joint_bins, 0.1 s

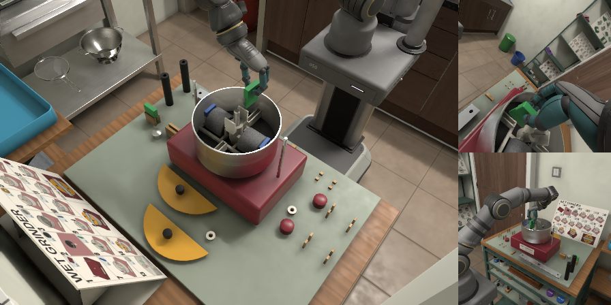R joints 16 40 6 54 34 92 -101, 548 -7 258, 2 2 -100, 3 100 2, 10, tips 13 26 104, 20 49 106, 5 49 106. Torso joints 534. Base. Camera 1038 337 828, -45 -38 -81, -65 76 0

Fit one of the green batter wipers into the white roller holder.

127 129 127 129 128 127 125 0 128 128 128 128 128 128 128 128 128 128 128 128 128
